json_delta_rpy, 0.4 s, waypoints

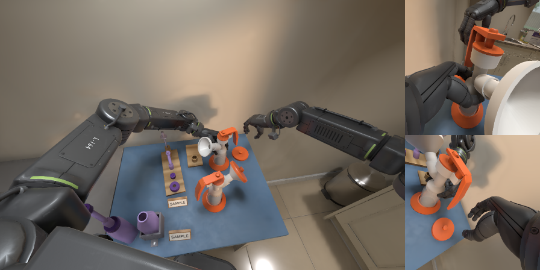R 602 -76 159, 7 0 -100, 53 85 4, 29, tips 13 19 105, 20 60 105, 5 60 105, -8 34 55, -18 33 50. L 532 40 99, -57 -54 -62, -69 72 1, 37, tips 16 -17 104, 21 -66 105, 5 -65 105, -8 -36 47, -18 -35 43. Base. Camera 128 18 658, 64 16 -76, 24 -97 0

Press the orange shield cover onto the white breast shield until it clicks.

{"right": {"position": {"x": 0.7, "y": 14.8, "z": -84.5}, "rotation": {"roll": -0.5, "pitch": 3.8, "yaw": -15.7}, "thumb": {"thumb_x": 0.1, "thumb_y": -0.1, "thumb_z": 0.0}, "index": {"index_x": 0.0, "index_y": 0.1, "index_z": 0.0}, "middle": {"middle_x": 0.1, "middle_y": 0.5, "middle_z": 0.2}, "ring": {"ring_x": 0.2, "ring_y": 0.1, "ring_z": 0.7}, "little": {"little_x": 0.3, "little_y": 0.2, "little_z": 0.7}}, "left": {"position": {"x": -0.8, "y": 0.6, "z": -6.8}, "rotation": {"roll": 0.7, "pitch": 0.4, "yaw": 0.0}, "grip": 0.27, "thumb": {"thumb_x": 2.2, "thumb_y": -40.8, "thumb_z": -19.0}, "index": {"index_x": -3.2, "index_y": 23.1, "index_z": -6.0}, "middle": {"middle_x": -1.3, "middle_y": 20.9, "middle_z": -7.1}, "ring": {"ring_x": -0.1, "ring_y": -0.2, "ring_z": -0.3}, "little": {"little_x": 0.3, "little_y": 0.0, "little_z": 0.0}}, "base": {"forward": -0.1, "left": 0.0, "turn_left": 0.0}}
